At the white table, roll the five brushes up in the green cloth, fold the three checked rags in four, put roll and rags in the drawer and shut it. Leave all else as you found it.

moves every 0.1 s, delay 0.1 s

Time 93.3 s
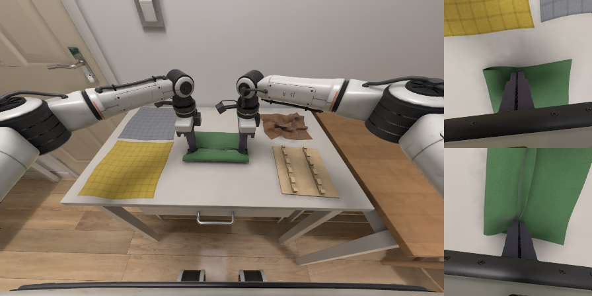C548 R522613349501600500503500600002e578535301 L473613351499600500503500600003e418541301 E500548

R500502498 L500502498
hold
hold
hold
R500500500500500500500
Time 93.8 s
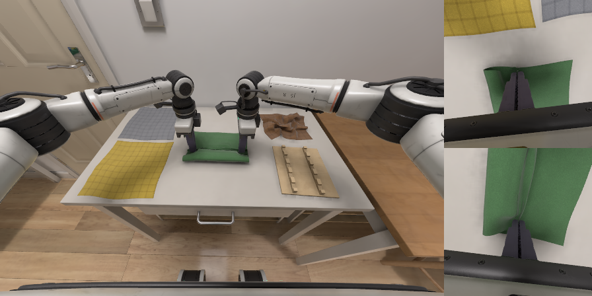C548 R522613349501600500503500600002e578535301 L473613351499600500503500600003e417541301 E500548

hold
hold
hold
R500500500
hold
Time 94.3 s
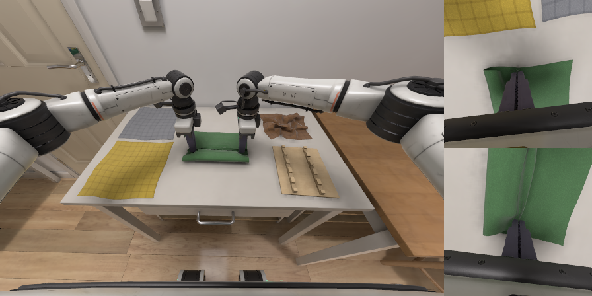C548 R522613349500600500503500600002e578534301 L473613351499600500503500600003e417541301 E500548

hold
hold
R500501500500500500512 L500501499499500500512
hold
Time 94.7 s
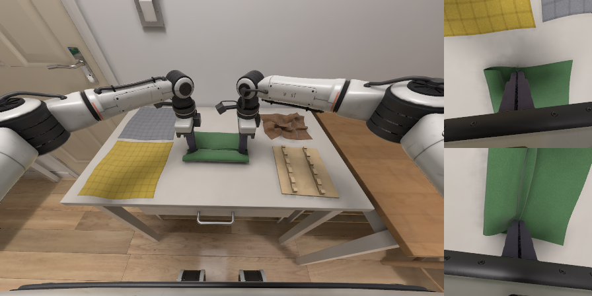C548 R522613349500600500503500600002e578534301 L473613351500600499503501600003e417541301 E500548

L500502500500500500500
hold
L500501499
hold
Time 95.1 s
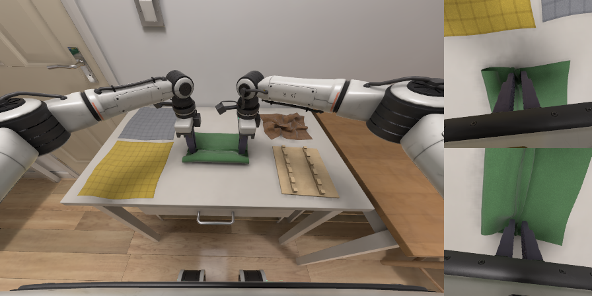C548 R522613349500600500503500600014e578535301 L473613351500600500503500600014e417541301 E500548

L500501500
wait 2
L500500500
L500499500
R501497500 L500496500
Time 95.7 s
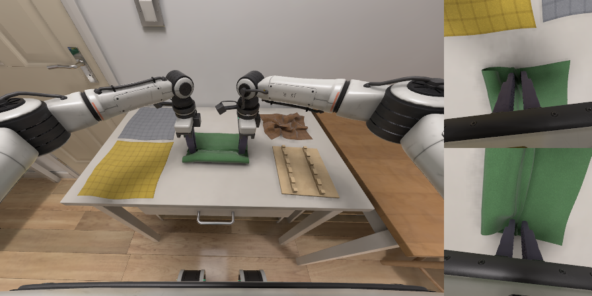C548 R522613349500600500503500600014e578535301 L473613351500600499503501600014e417541301 E500548

R500493501 L500492501
R500489501 L500488501
R500487501 L500486501
R500486501 L499485501
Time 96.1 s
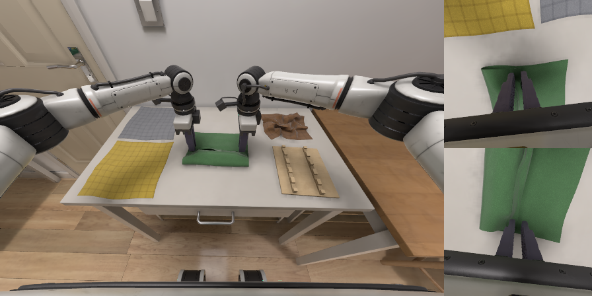C548 R522609349500600500503500600014e578533300 L473609351500600499503501600015e417540301 E500548

R499486501 L498486501500500499500
R497488500 L494489499500500497500
R496489498 L488492498500500495500
R495491497 L481494496500500492500
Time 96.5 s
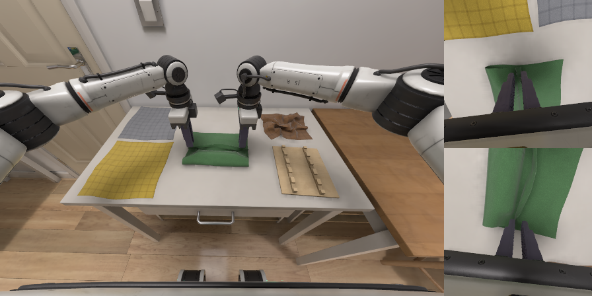C548 R521603349500600500503500600014e578530300 L470603350504600500503500600015e412538299 E500548

R494492496 L476497494500500489500
R493493495 L473499493500500488500
R492493495 L473499493500500488500
R493493495 L474499494499500488500e468504476
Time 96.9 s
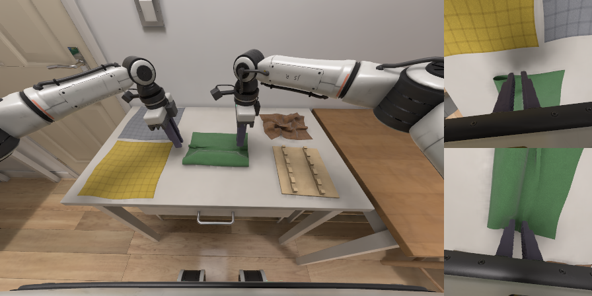C548 R519600347500600500503500600014e577528300 L460602348519598500503500600015e400540293 E500548

R493493495 L473499494499500489500
R491494495 L474500493499500489500
R489494495 L475501493500500489500
R485495495 L478502495500500492500
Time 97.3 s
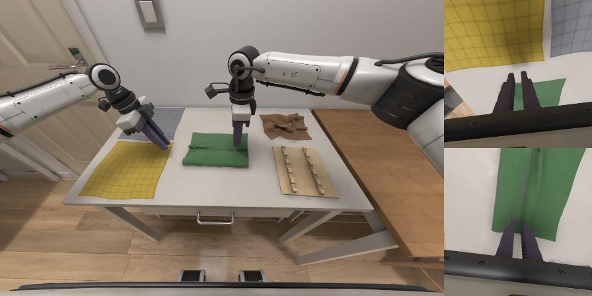C548 R515598345501600500503500600014e575527301 L448603345536593499503500600015e387543283 E500548

R480497495 L483503496500500495500
R475498494 L487505497
R473499494 L490506497
R475500495 L492505498
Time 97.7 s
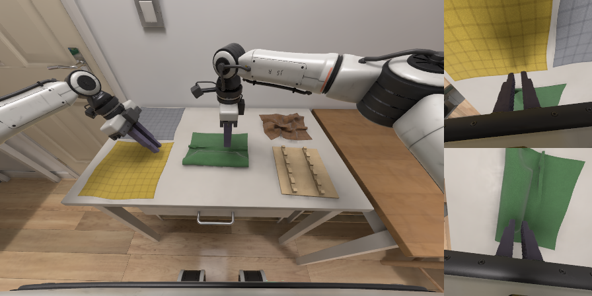C548 R505596343501600500503500600014e569526302 L441604344542591499503500600015e381545277 E500548

R480501496 L494504499
R488500497 L496503500
R495500499 L498502500
hold
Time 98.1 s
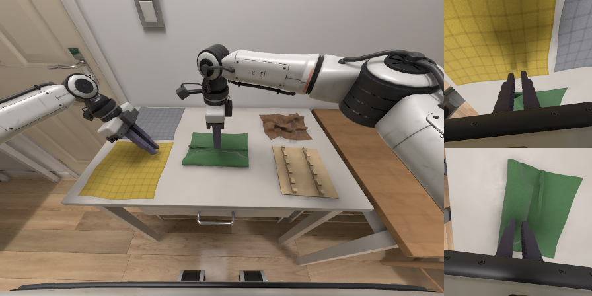C548 R498596341501600500503500600014e562527302 L439606343542591499503500600015e381545275 E500548

hold
R500500500
hold
R500500500500500500520 L500500500500500499520
R502500501 L502499500500500500500
R505500502 L504498501500500502500
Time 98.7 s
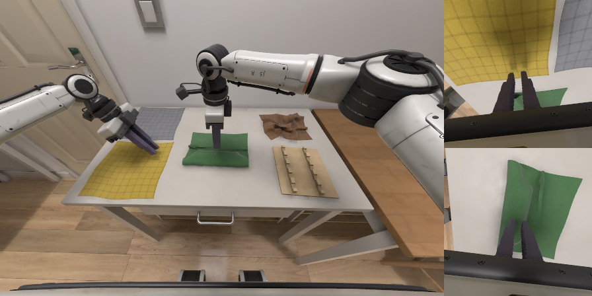C548 R498596342500600500503500600014e561527302 L439606343542591499503500600015e380546275 E500548

R513500505 L511494504500500505500
R522500509 L518491507500500509500
R530501512499501500500 L524488509500500512500
R533501513 L528488510500500513500e527485528
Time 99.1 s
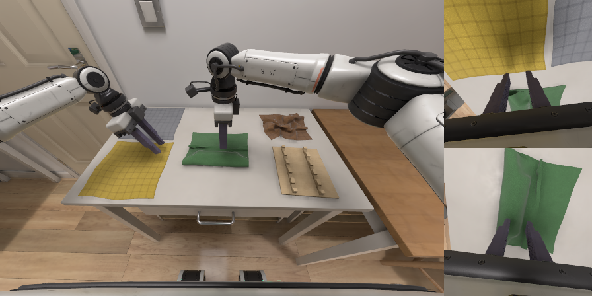C548 R507597345500600500503500600034e568527302 L446602346530595499503500600035e387543283 E500548

R530502512 L528490510500500512500
R524504510 L527493509500500511500
R517506507 L526499507500500509500
R512507505 L526503506500500508500
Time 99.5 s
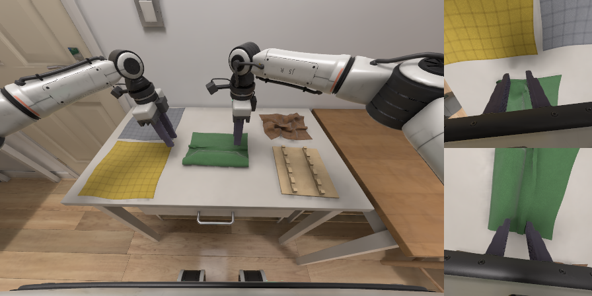C548 R517598349500600499504501600034e574527301 L457599349515599499503500600035e397538291 E500548

R509507504 L525505505500500507500
R508507503 L524504504501500507500
R506507503 L521504504501500506500
R505505502 L518504503500500505500
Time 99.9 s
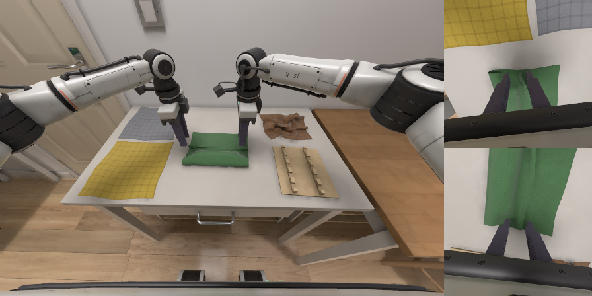C548 R521601351500600499504501600034e576529301 L468601351504600500503500600035e410537298 E500548

R503503502 L511503502
R501502501 L506501501500500501500
hold
hold
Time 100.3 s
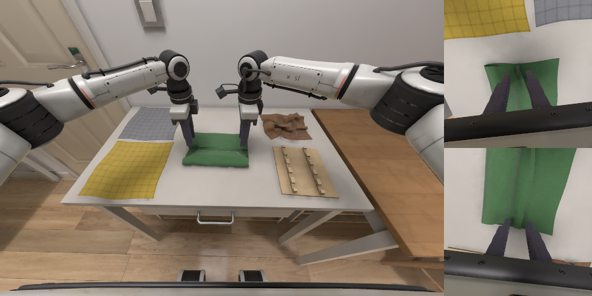C548 R522602351500600499504501600034e577530301 L472602352500600499503501600035e417537301 E500548

hold
L500501500
R500501499 L500502500
R500505499 L500505500
R501509499 L500508500
R501512499501500501500 L500512500
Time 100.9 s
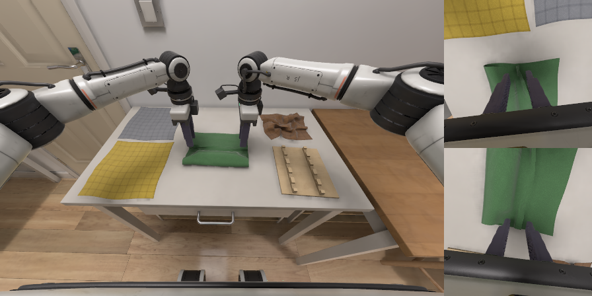C548 R522603351500600499504501600034e577530301 L472603352501600499503501600035e417538301 E500548

R500514499 L500514500
R500514499 L500514500501500500500e499502500
R500514499 L500514500e499502500
R500512499 L499512500
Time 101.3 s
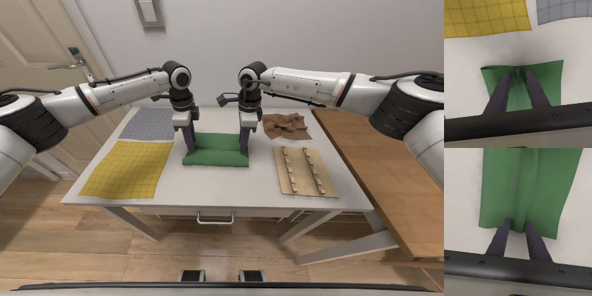C548 R522608350500600500504500600034e578533300 L472608352501600500503500600035e417539301 E500548

R500509499 L500510500
R500506499 L500506500
hold
L500501500
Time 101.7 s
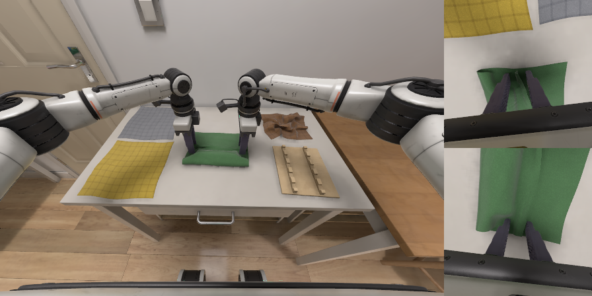C548 R522612350500600500504500600034e578535300 L472612352501600500503500600035e417541301 E500548

R500500500
hold
hold
R500500500500500500492 L500500500500500501492
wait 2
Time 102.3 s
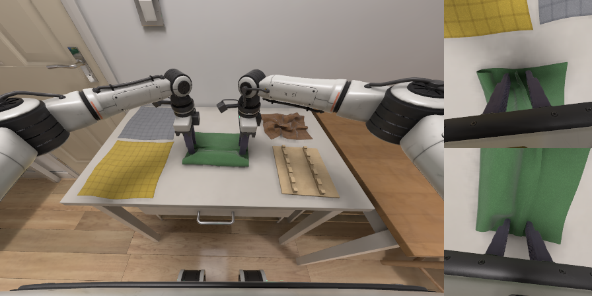C548 R523613350500600500504500600034e579535300 L472613352500600500503500600035e417541301 E500548

L500500500500500500492
hold
L500500500500501500492
hold
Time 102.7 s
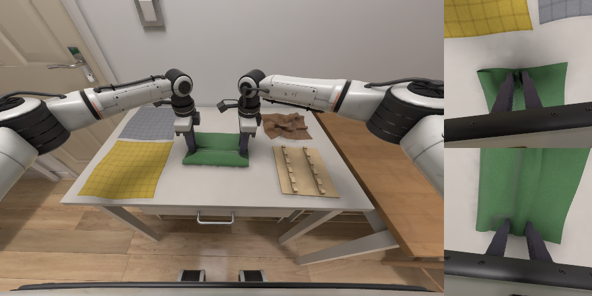C548 R523613350500600500504500600034e578535300 L472613352500600500503500600018e417541301 E500548

L500500500500500500496
R500500500500500500492
L500500500500500500497
R500500500500500500492
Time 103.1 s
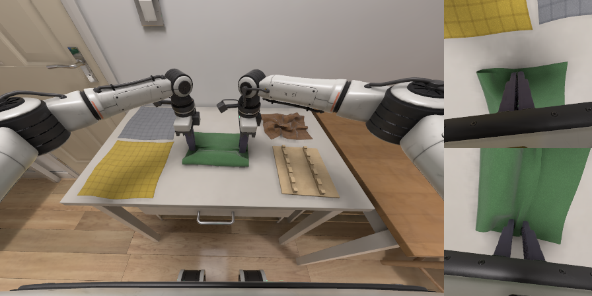C548 R523613350500600500504500600018e578535300 L472613352500600500504500600003e417541301 E500548

hold
R500500500500500500496
hold
R500500500500500500497
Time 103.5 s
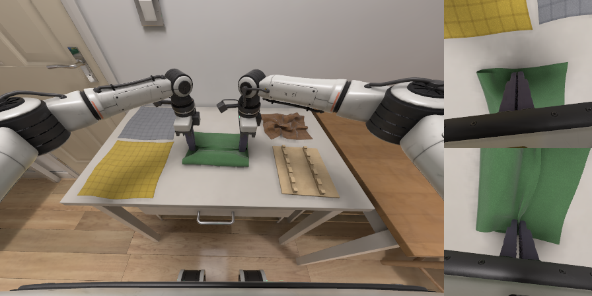C548 R523613350500600500504500600005e578535300 L472613352500600500504500600002e417541301 E500548

hold
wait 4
L500499500
R500499500 L500498500
R500495500 L500494499
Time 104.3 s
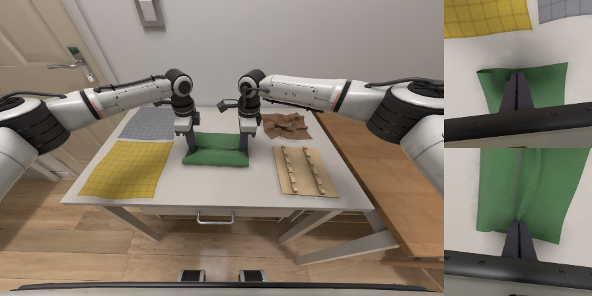C548 R523612350500600500504500600002e579535300 L472613352500600500504500600002e417541301 E500548

R500491499 L500491498
R500488499 L500488498500499499500
R499486498 L500486498
R499485497 L500485497
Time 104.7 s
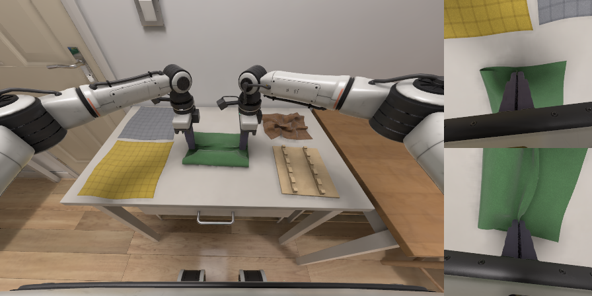C548 R522608350500600500504500600002e579533300 L472608351501600500503500600002e416539301 E500548

R500486496 L500485495
R501486495 L500486495
R500486494499499500500 L500486495
R500486494 L500486494
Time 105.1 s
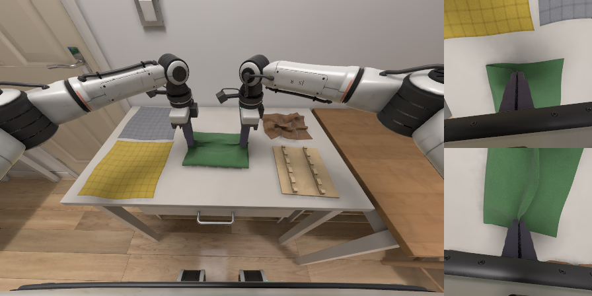C548 R522603348500600501504499600002e580530300 L472602350501600501503499600002e415537300 E500548

R500486495 L500486494
R500486494 L499486494
R499487492e503489498 L499487492
R500488491 L500488491
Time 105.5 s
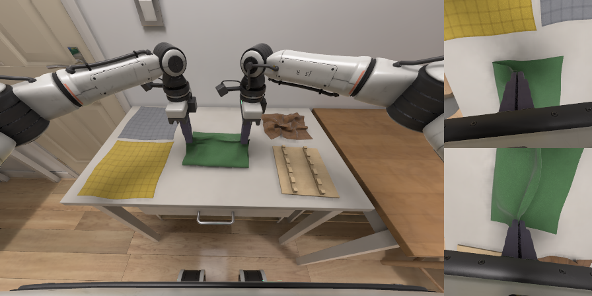C548 R522596346500600500503500600002e582527299 L472596347501600500503500600002e413534300 E500548

R500489490 L500489490
R500489490 L500489490
R500489490 L500489490
R500489489 L500489490
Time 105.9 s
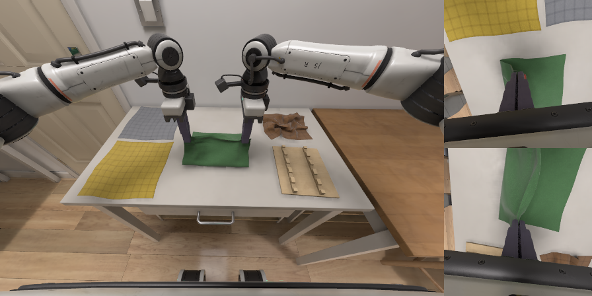C548 R522591341500600500503500600002e584523298 L472591343501600500503499600002e411532299 E500548

R500489490 L500490490
R500490491 L500491491
R500493493 L500492493
R499496496 L499495495e500494500
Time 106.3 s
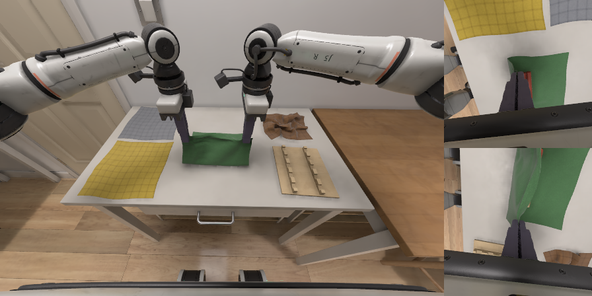C548 R522586337500600500503500600002e586521297 L472586338501600500503500600002e409530298 E500548

R499498498 L500498497
R500499499
L500500500
hold
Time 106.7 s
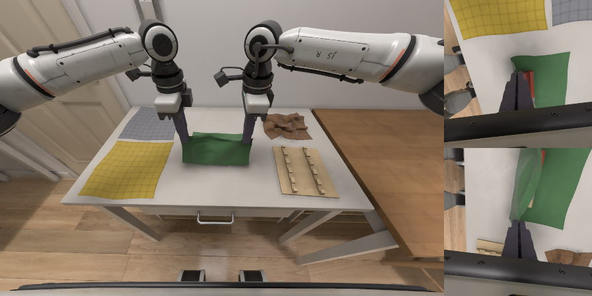C548 R522586336500600500503500600002e586520297 L472585337501600500503500600002e408529297 E500548

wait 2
R500499501 L500499501
R500497502 L500497502
R500495502 L500496502
R500494502 L500495503
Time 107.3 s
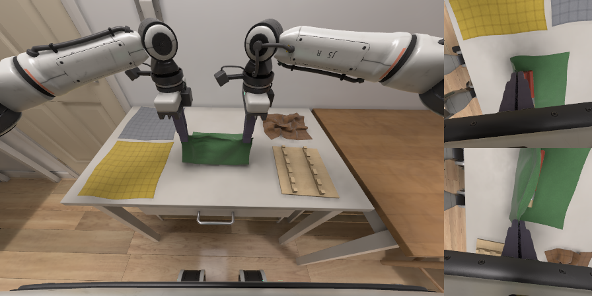C548 R522585336500600500503500600002e586520297 L472585338501600500503500600002e409529297 E500548

R500494503 L500493504500500501500
R500494504500501499500 L500493504
R500493504 L501493504
R500493504 L500494504
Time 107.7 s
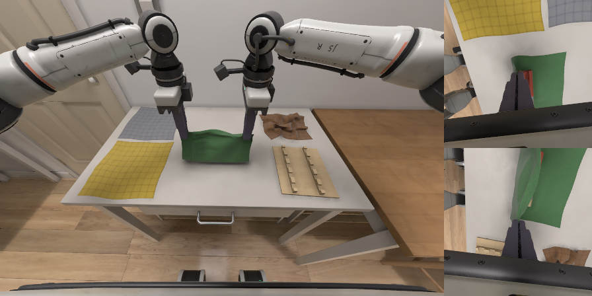C548 R522582337500600500503500600002e585519297 L472582339500600500503500600002e410527298 E500548

R500493504 L500494503
R500493503 L500493503
R500493503501500500500 L500493504
R500494503 L500494504
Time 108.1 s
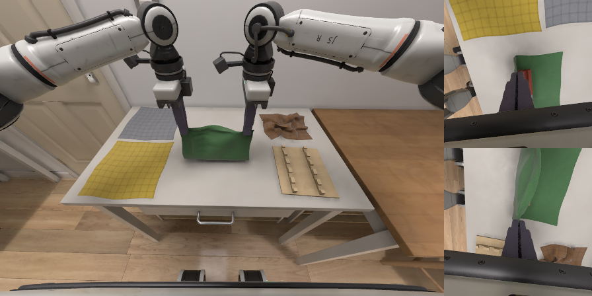C548 R522579339500600500504500600002e584518297 L472579341500600500503500600002e411526298 E500548

R500496503 L500496503
R499497502 L500497502
hold
hold
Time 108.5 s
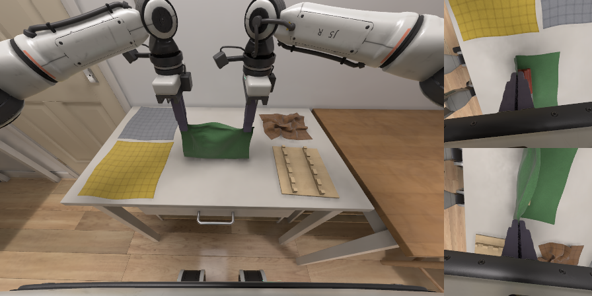C548 R522577340500600500504500600002e583517297 L472577342500600500503500600002e412525299 E500548

hold
hold
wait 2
R501501499 L500501499
R500501498 L500502498
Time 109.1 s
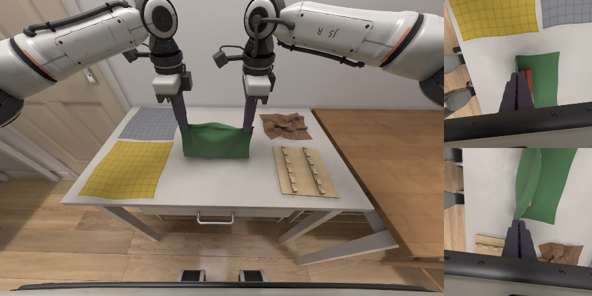C548 R522577340500600501504499600002e583517297 L472577342500600500503500600002e412525299 E500548

R500504494 L500504494
R500507489 L499506489
R500509486 L499508486
R500509484499500500500 L500510484
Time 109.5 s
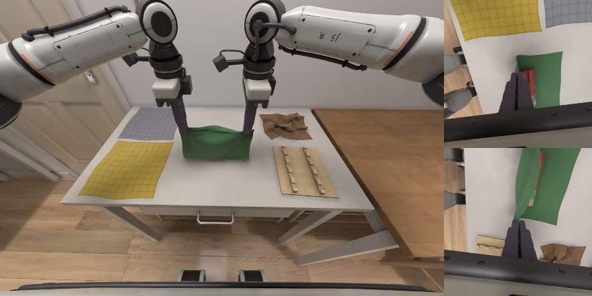C548 R522579337500600501504499600002e586518296 L472579338500600500503500600002e409527298 E500548

R500510484 L500511483499500500500
R500511483 L500511483
R500511483 L500510483e492501496
R500511483 L499510483
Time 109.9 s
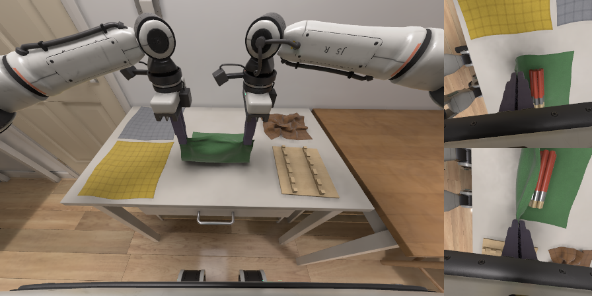C548 R522583330500600500504500600002e588519296 L472584332500600500503500600002e407529297 E500548

R500511484 L500511484
R500512485499500501500 L500513484
R500514485 L500513485
R500515486 L500514486
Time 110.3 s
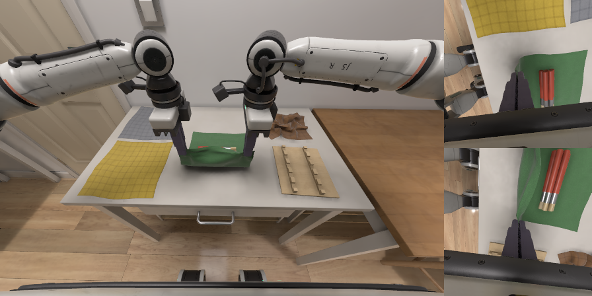C548 R522588323500600500503500600002e591521295 L471588325500600500503500600002e403530295 E500548

R500515487 L499515487
R500515487 L499516487
R500515486 L500515487
R500515487 L500515487
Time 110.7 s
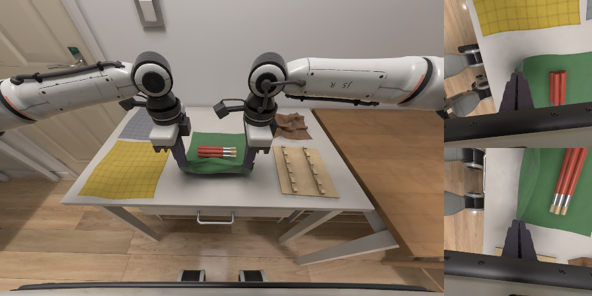C548 R521595317499600499504501600002e593524294 L471595319500600500503500600002e401533294 E500548

R500515487e500502500 L500515487
R499515487e500501500 L500515487
R500515487e501505500 L500515487
R500515487e502507500 L500515487
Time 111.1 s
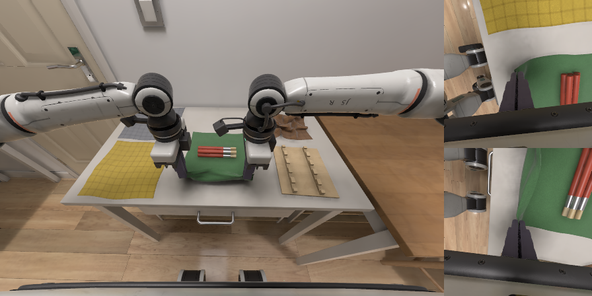C548 R521602311500600500504500600002e594526294 L471602313500600500503500600002e399537293 E500548

R500514489e502507500 L499514489
R500513490e501507500 L499514490
R500512493 L500512493
R500511495 L500510495
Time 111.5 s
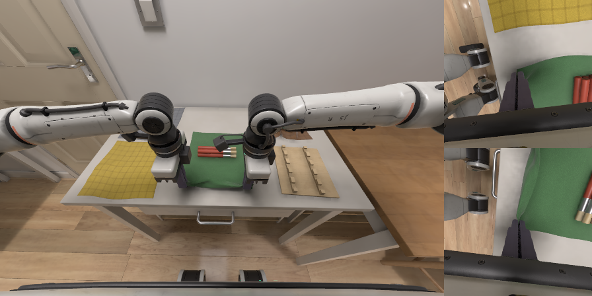C548 R521608306500600499504501600002e595529294 L471608307500600500503500600002e397540292 E500548

R499509496 L500509496
R499507497 L500508496
R500505498 L500505498
hold
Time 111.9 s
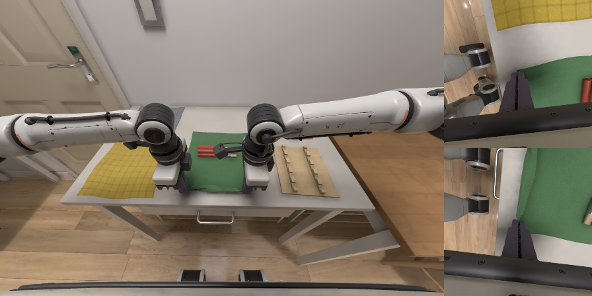C548 R521612305500600499504501600002e594530295 L471612306500600500503500600002e397542291 E500548

hold
hold
hold
hold
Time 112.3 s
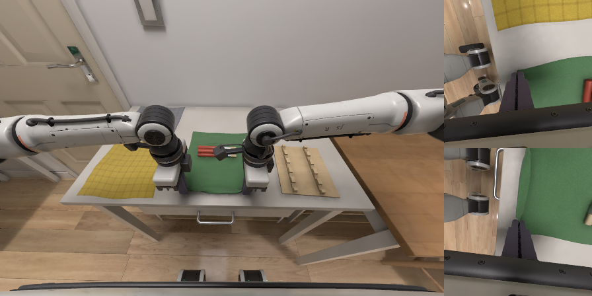C548 R521612304499600500504500600002e594530295 L471612306500600500503500600002e397542291 E500548

R501501499 L500500500
hold
R501501498 L500500498
R500501497500500499500 L500500497
R500501495 L500500496
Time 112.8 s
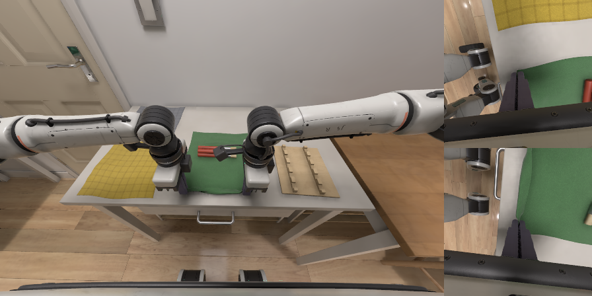C548 R521612304499600500504500600002e595530295 L471612305500600500503500600002e397542291 E500548

R500501495 L500500496
R501501495 L500500495
R501501495 L500500495
R500502495 L500500496
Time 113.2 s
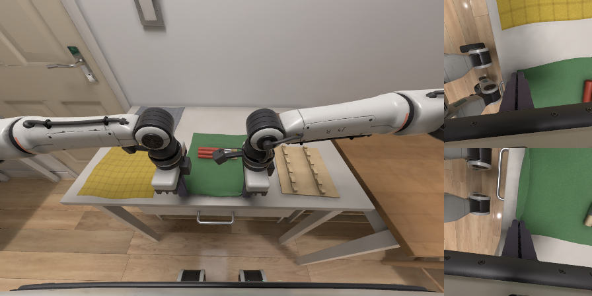C548 R521612302500600500504500600002e594530295 L471612303500600500503500600002e397542291 E500548

R500502496 L500500497
hold
R501501498 L500500499
hold
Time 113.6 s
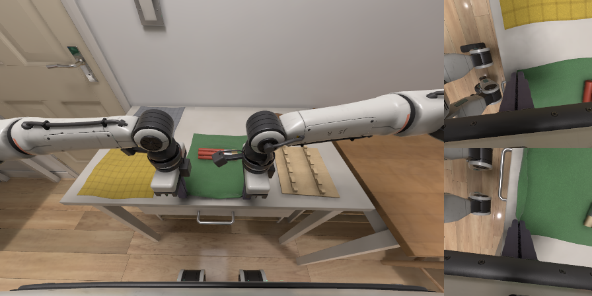C548 R521612301500600500504500600002e594530295 L471612302500600500503500600002e397542291 E500548

hold
hold
R500502500500499499520 L500500500500500500520
hold
R501501499500500500500
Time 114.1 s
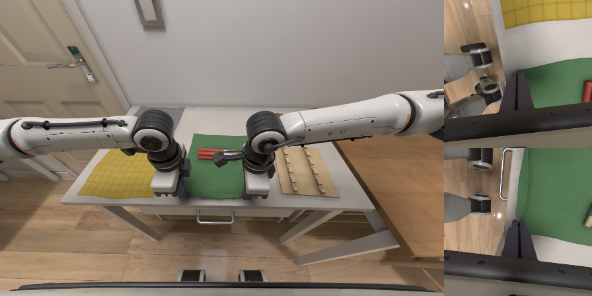C548 R521612300500600500503500600002e594530295 L471612302500600500503500600002e397542291 E500548

hold
R500501500
hold
hold
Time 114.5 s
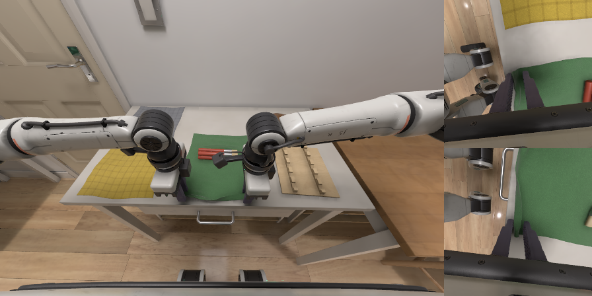C548 R521613300500600500503500600022e594530295 L471612302500600500503500600022e397542291 E500548

hold
hold
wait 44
R500498500 L500498500
R500494500 L500494500e499494500
